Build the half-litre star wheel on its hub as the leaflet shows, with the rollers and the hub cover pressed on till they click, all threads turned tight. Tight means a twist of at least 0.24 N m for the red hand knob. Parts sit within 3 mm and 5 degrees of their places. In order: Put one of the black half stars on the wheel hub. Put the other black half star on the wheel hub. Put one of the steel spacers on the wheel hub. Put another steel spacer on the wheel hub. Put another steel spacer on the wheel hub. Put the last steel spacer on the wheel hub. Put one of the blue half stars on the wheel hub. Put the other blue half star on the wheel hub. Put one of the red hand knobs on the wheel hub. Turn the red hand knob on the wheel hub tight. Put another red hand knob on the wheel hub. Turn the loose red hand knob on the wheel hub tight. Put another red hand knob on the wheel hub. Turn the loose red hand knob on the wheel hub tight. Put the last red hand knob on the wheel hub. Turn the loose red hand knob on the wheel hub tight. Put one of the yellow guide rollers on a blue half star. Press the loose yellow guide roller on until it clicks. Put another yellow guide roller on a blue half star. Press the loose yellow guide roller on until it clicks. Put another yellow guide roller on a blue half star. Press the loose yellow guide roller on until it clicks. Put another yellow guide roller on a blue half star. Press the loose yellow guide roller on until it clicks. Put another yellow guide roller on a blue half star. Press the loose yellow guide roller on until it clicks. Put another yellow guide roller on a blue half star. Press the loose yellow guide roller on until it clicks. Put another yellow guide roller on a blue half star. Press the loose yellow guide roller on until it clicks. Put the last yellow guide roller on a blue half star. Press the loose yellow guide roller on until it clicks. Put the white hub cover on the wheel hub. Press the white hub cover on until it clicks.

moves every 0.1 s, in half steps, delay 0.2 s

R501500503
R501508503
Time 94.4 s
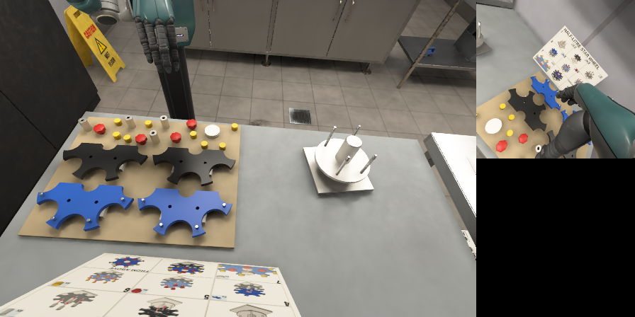C554 R464574380501600501524501403096t515488623i521606624m504606625r487607622l472604602e375523406

R501524503
R498548499500494500500
R493576495500486500500
R479592488498468499500e451554472
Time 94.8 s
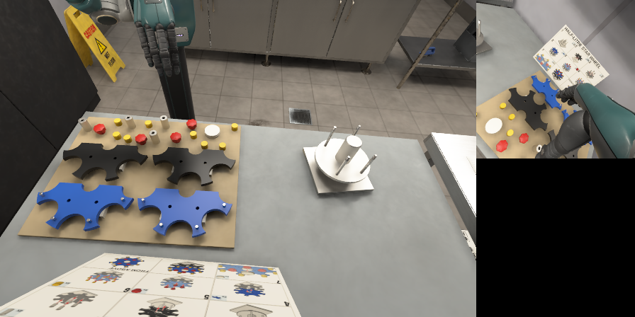C554 R464577380501600501524501403096t515488623i521606624m504606625r487607622l472604602e375524406

R463594479499446497500e416580474
R449584472500428496500e391600484
R444574468500420494500e390608496
R446564467500420494500
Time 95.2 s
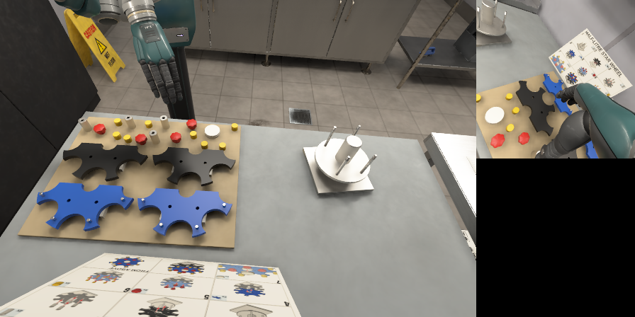C554 R459596377501600501551500414096t515488623i521606624m504606625r487607622l472604602e366535400

R452554469500424496500
R456548470500426496500e448600501
R456546470501426496500e466608493
R450548468501424496500e480612490
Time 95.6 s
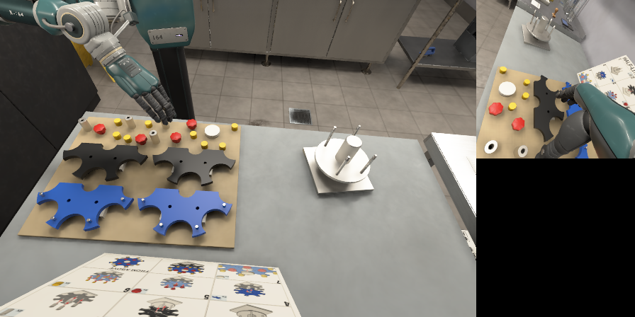C554 R447610369505600503591497459096t515488623i521606624m504606625r487607622l472604602e344561400

R448550467502420494500e502596484
R445554466504414495500e522572476
R445558464503410497500e541546466
R445558464503410499500e559532458
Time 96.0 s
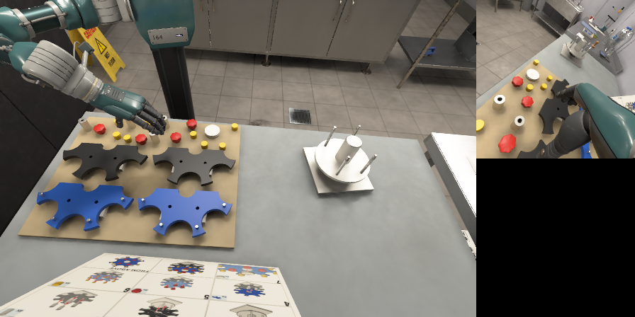C554 R437619363505600508600494506096t515488623i521606624m504606625r487607622l472604602e343577398

R450556468504418500500
R457552473504430501500
R469546481502448501500
R484538492499470502500
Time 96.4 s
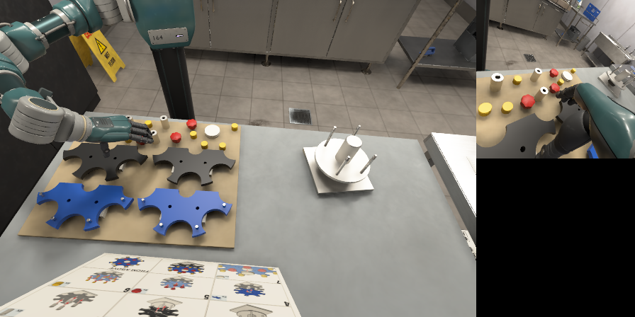C554 R425631356501599514579491561096t515488623i521606624m504606625r487607622l472604602e352585391

R494526498
R500512500499496504500
hold
hold
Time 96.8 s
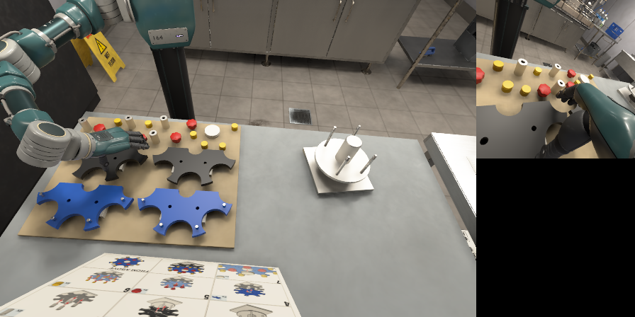C554 R422638353498599514566491575096t515488623i521606624m504606625r487607622l472604602e359589388

hold
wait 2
R502498505
hold
hold
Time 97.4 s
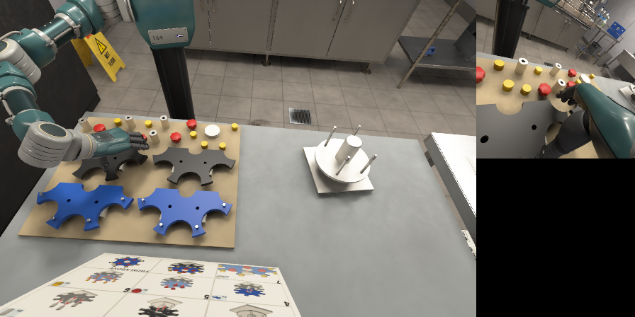C554 R422638353498599514566491575096t515488623i521606624m504606625r487607622l472604602e360589387

hold
Rt500499500i500502500
Rt500493497i500508496m500504498r500502499
Rt500485492i500517490m500513492r500509495l500505497
Rt499480487i500521485m500520487r500515491l499512491
Rt499483486i500518486m500519486r500516489l499515488
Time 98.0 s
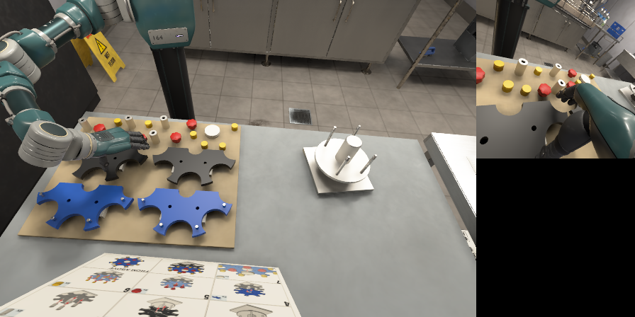C554 R422638353498599514566491575096t515484622i521608623m504609624r487608621l472605602e360589388

Rt500490491i500512488m500512490r500515488l498515486
Rt501495495i500505495r500509492
Rt501499498r500506495l498506493
Ri500499500l499503496
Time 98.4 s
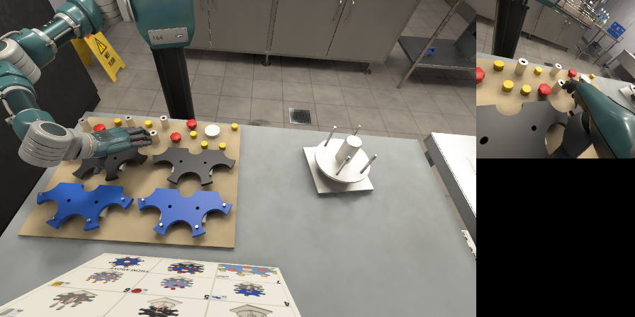C554 R422638353498599514566491575096t514465608i521629609m504629610r487625610l471619591e360589388

R497502503t500505505i500493506m500494505r500493506l502493507
R490510503498500499500t500512510i500488510m500488510r500487510l502489511
R489516502i500488510m500488510r500487510l501495505
R493516502t500509506i500493504r500495504l500497502
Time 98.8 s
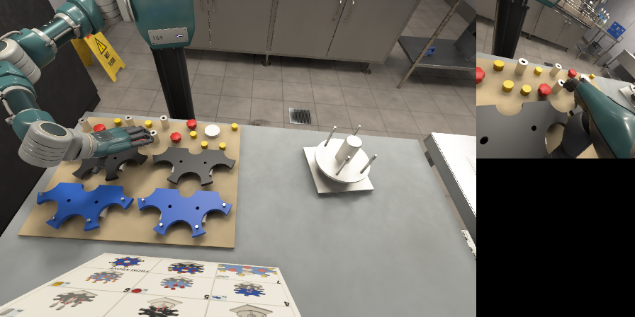C554 R422638353498599514566491575096t515465607i521629608m504629609r487629606l470621588e359589388

R499516502t500506503i500495503m500495503r500496503
R501518503t500506503i500492503m500497500e503500499
R503516503t500493496i500499501m500498501r500498501e505504498
R501510503t500497499i500500501e502504501
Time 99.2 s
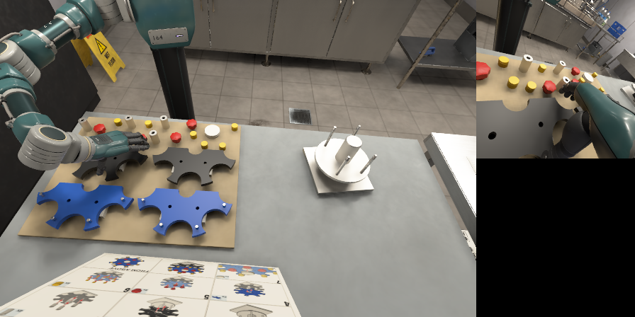C554 R420642353498599513566491575096t515478617i521616618m504616619r487617616l473610598e358590388

R501508503t500502501i500503499m500501500
Rt500521507i500490503m500495500
Rt500500499i500499500m500500501
Rt500498499m500502500r500499500l499502498
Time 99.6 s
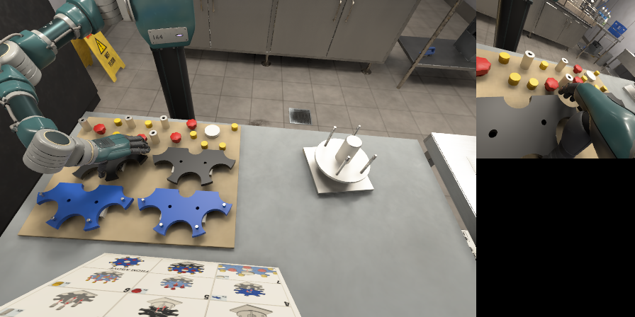C554 R420645353498599513566491575096t515477617i521615619m504615620r487616616l473610598e358591388

Rt500506502i500497501m500499500r500497502l499502499
Ri500480506m500481505r500484505
Rt500510503i501475505m500478504r500475505
Ri502475503m499481504r498475504
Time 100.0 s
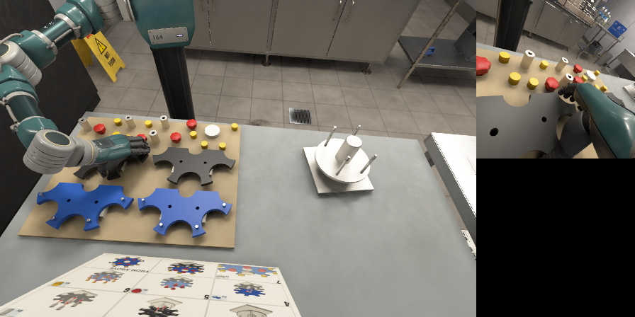C554 R420645353498599513566491575096t515483619i521612620m504615620r487615617l472610599e359591388

Ri503475502m499481502r496475502
Ri504475501m499482502r495475500
Ri505475500m500481500r495475500
Ri506475500m500479499r496475499
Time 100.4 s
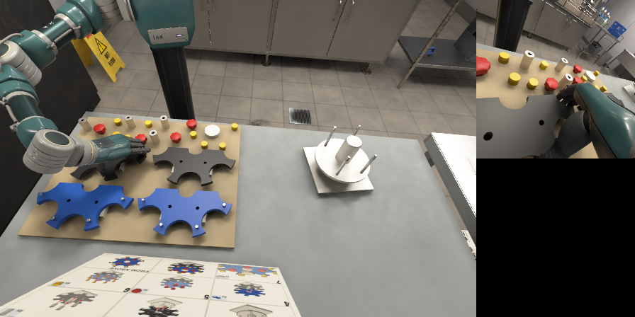C554 R420645353498599513566491575096t519481619i521597624m503593625r487598622l472611597e359591388

Rt492514504i506474500m501482499r498475498
Rt490516504i506475499m501484498r498476498
hold
hold
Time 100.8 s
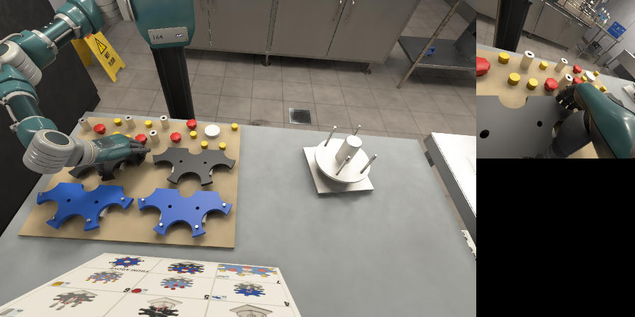C554 R420645354499599514566491575096t524476618i521593624m503588627r485592622l471611597e359591388

R501496503
R501488503
R501476503
R501466503
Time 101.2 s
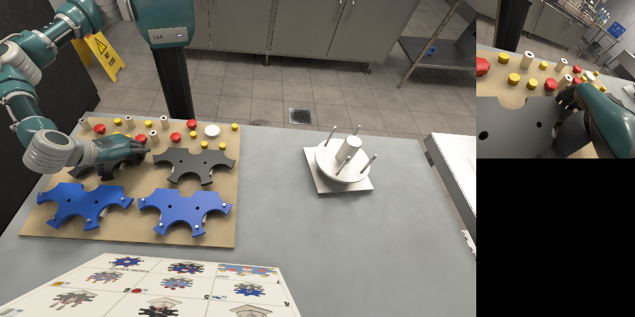C554 R420644353498599514566491575096t524475617i521592624m503587627r485592622l471611597e359591388

R501460503
R501460503
R501464503
R500474504
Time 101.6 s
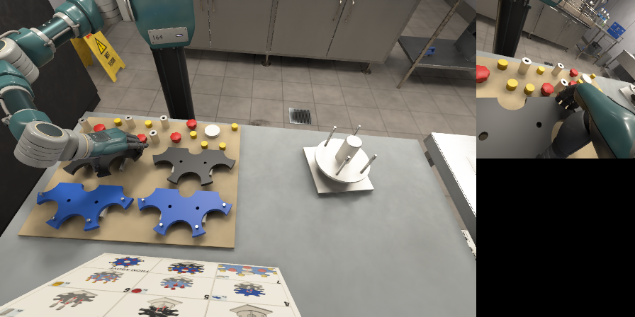C554 R420638353498599513566491575096t524475617i521592624m503587627r485592622l471611597e358589388

R500486504
hold
hold
hold
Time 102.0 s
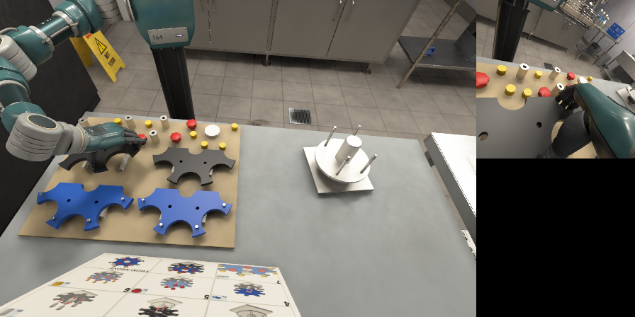C554 R420634353498599513566491575096t524475617i521592624m503587627r485592622l471611597e358587388

R505484504501506503500
R508470507501512503500e492484505
R512456513500528500500e473480513
R516448521500544500500e453480527
R520442527500558500500e444482534
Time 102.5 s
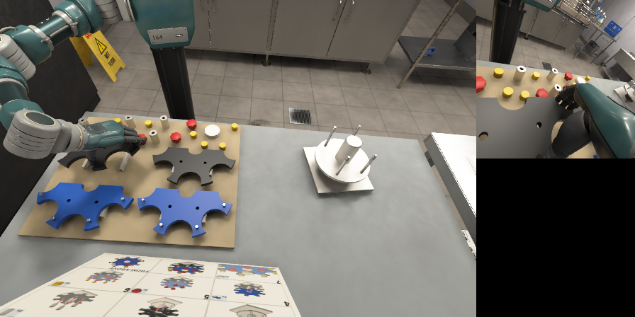C554 R421630354499599514570491571096t524475617i521592624m503587627r485592622l471611597e355584390

R525436531500564500500e442476540
R526438532500568500500
R526440532500570500500
R526440532501570498500
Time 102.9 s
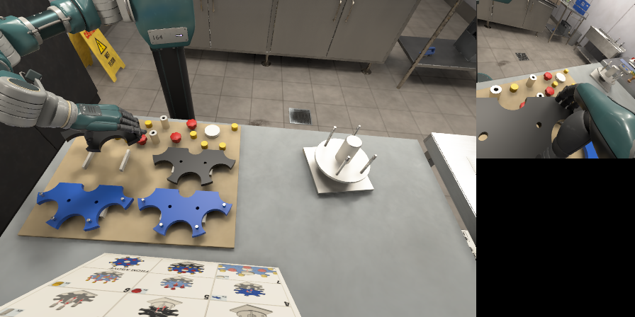C554 R425620358504599513590491542096t524475617i521592624m503587627r485592622l471611597e346581395

R526440532501568498500
R526442532500568500500
R526446532500568500500e476466529
R525452529501562498500e485464522
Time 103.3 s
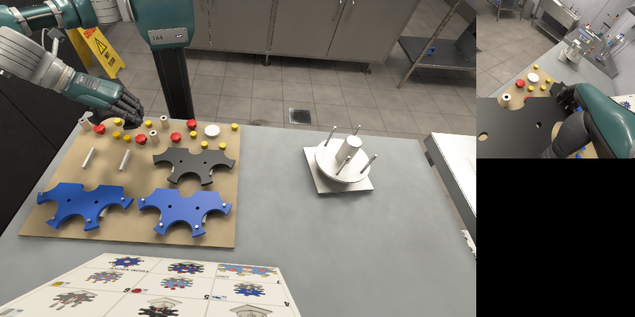C554 R430608364510599509599490494096t524475617i521592624m503587627r485592622l471611597e336576404

R522462526501554498500
R516482519503538499500
R510498512503522499500
R504504506
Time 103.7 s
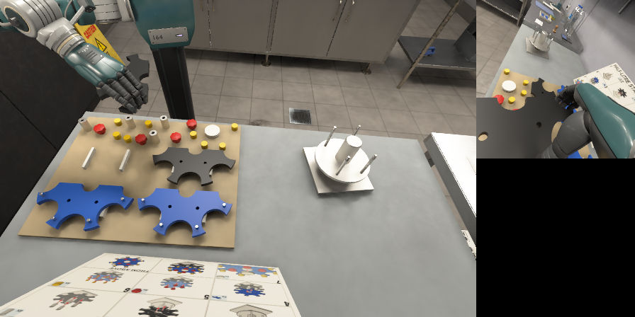C554 R435598369514599503587489452096t524475617i521592624m503587627r485592622l471611597e333569408

hold
hold
hold
B501502500
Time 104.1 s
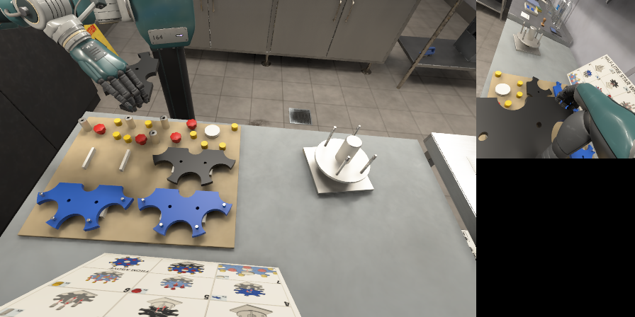C554 R436598370515599502582489444096t524475617i521592624m503587627r485592622l471611597e333569409

B503507499
B506515499
B510524498
B514532498
B517540497
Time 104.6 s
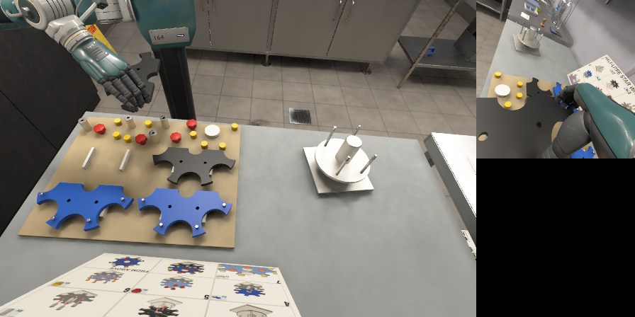C554 R438598370515599502582489444096t524475617i521592624m503587627r485592622l471611597e336568408

B520546496
R501498503 B522552495
B525556495
B526561495
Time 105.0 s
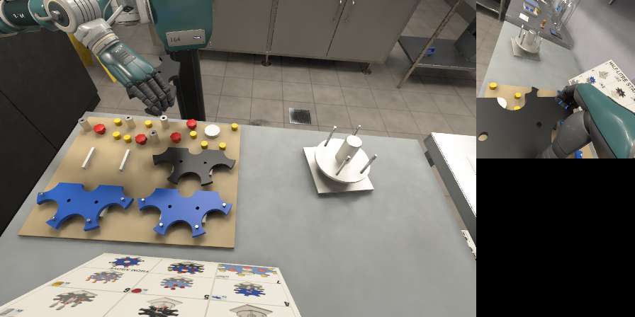C554 R454598367515599502582489443096t524475617i521592624m503587627r485592622l471611597e352568406

B528564495
B529566494
B529567494
B529568494
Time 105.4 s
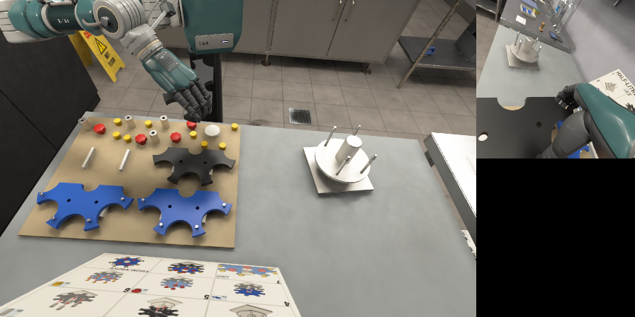C554 R483598362515599502581489442096t524475617i521592624m503587627r485592622l471611597e384568402

B529567494
B528565494
B527562495
B525558495
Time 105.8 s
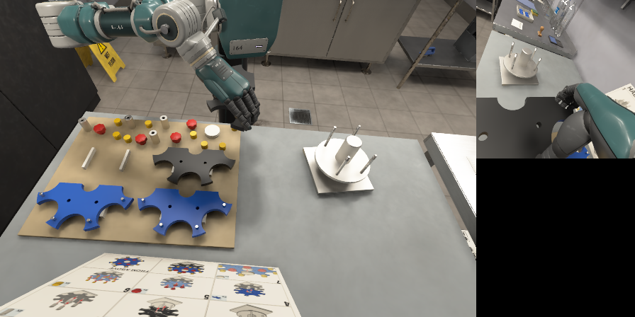C554 R507598356515599502580489441096t524475617i521592624m503587627r485592622l471611597e406569399

B523554495
B521548496
B518542497
B515535497
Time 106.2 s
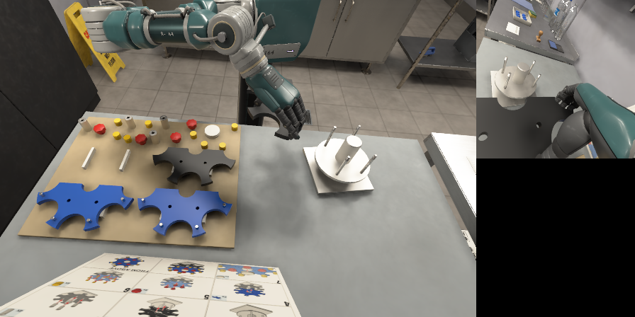C554 R532598351515599502579489439096t524475617i521592624m503587627r485592622l471611597e431569395

B512527497
B508519498
B505511499
hold
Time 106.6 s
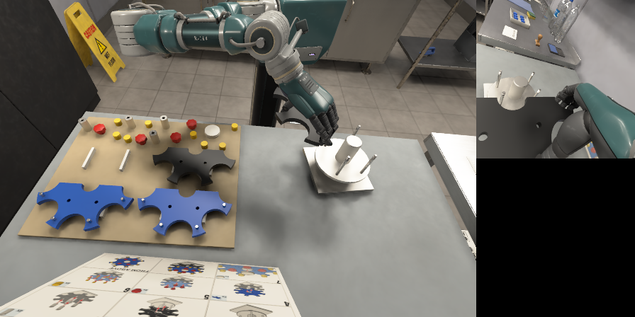C554 R547598347515599501578489439096t524475617i521592624m503587627r485592622l471611597e446569392

hold
hold
hold
hold
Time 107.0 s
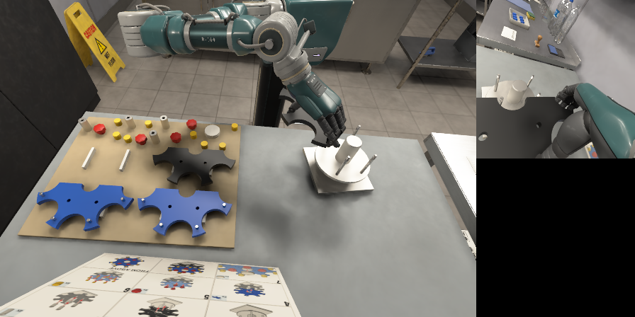C554 R549598346515599501578489439096t524475617i521592624m503587627r485592622l471611597e449569392

hold
hold
hold
R504490506500506500500
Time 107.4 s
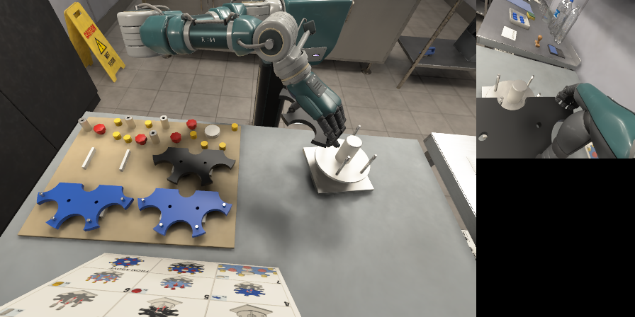C554 R549598346515599501578489439096t524475617i521592624m503587627r485592622l471611597e449569391

R507486509500514500500
R513490516500528500500
R519502522502544501500
R525510529502558501500
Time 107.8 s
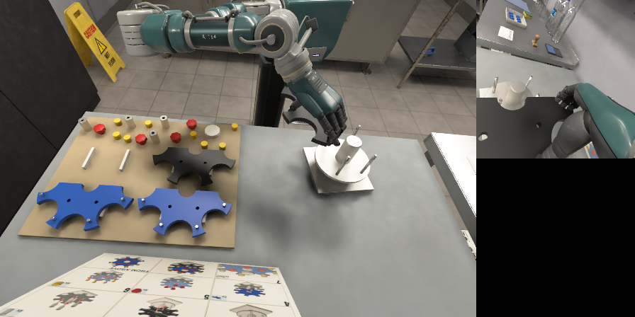C554 R550597347515599501575489435096t524475617i521592624m503587627r485592622l471611597e450568391

R529516530500564500500
R529516530498568499500
R529518530498568499500e573450449
R528518532500568500500e592446445
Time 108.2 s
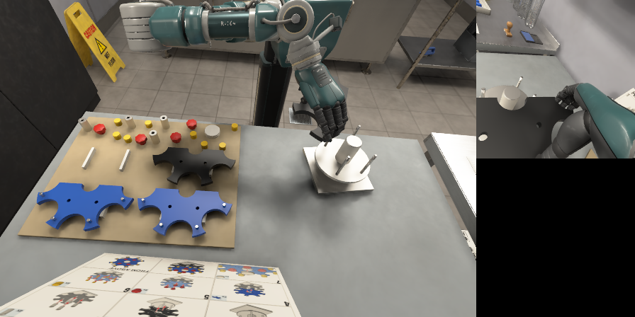C554 R554599351514599495546490412096t524475617i521592624m503587627r485592622l471611597e455563387

R528520532500568500500e609448445
R530522533500570500500e621452448
R531524531500568500500e629438466
R529524530500564500500e623428487
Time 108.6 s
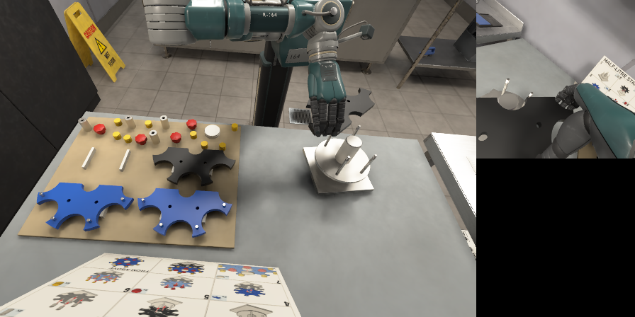C554 R559603357510599488500488401096t524475617i521592624m503587627r485592622l471611597e473552375

R524524526500556500500e610434504
R514524518500538500500e576458508
R506522511501522498500e543480506
R502514505
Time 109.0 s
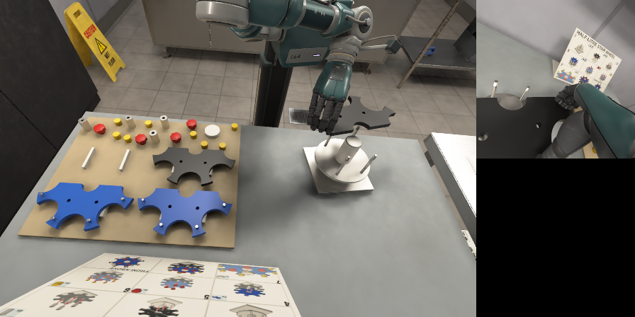C554 R565608362503599485457488411096t524475617i521592624m503587627r485592622l471611597e499539372

hold
R503498503500500500500
R503498503
hold
